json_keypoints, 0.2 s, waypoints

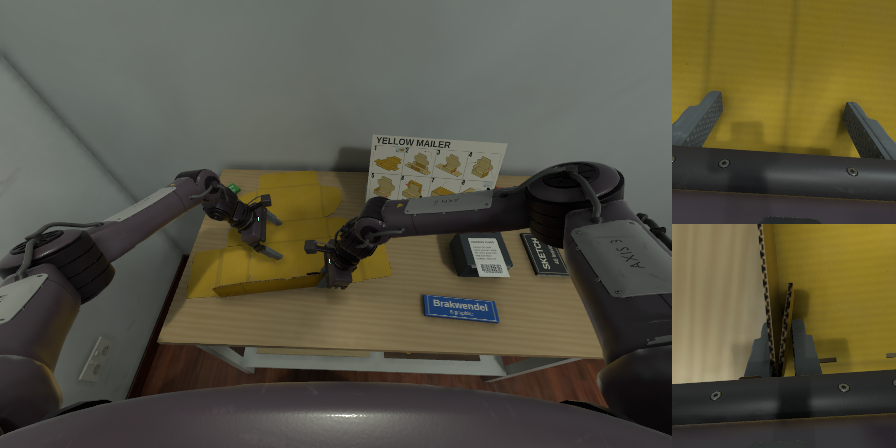R 433 38 29, -4 42 -91, 99 11 0, 14. L 571 175 18, 7 -51 -86, -99 -13 0, 110. Base. Head 0 54. Camera 127 1 718, 58 0 -81, 0 -100 0
{"right": {"points": [438.1, -11.9, 137.7, 416.2, 36.0, 28.6, 449.7, 39.8, 28.7]}, "left": {"points": [563.4, 236.3, 121.1, 507.0, 167.2, 17.9, 635.5, 183.5, 18.1]}, "base": [0.0, 0.0, 0.000], "head": [0.001, 0.949]}

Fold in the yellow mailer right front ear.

{"right": {"points": [439.4, -11.3, 137.1, 411.1, 35.6, 28.0, 455.9, 41.0, 28.0]}, "left": {"points": [558.5, 234.0, 108.7, 501.6, 166.0, 5.0, 630.6, 181.8, 5.3]}, "base": [-0.1, -0.1, 0.000], "head": [0.002, 0.950]}
